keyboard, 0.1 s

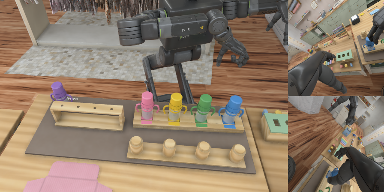R 355 574 758, 0 100 0, 100 0 1, 73, tips 15 3 124, 24 91 125, 6 90 125, -10 40 65, -22 39 59. L 570 504 862, 0 100 0, -30 0 95, 96, tips 15 12 123, 21 -106 124, 4 -106 125, -13 -107 122, -28 -104 102. Base. Camera 855, 0 71 70, 100 1 0

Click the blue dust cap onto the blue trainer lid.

R> a5 w16 ring 0 0 1
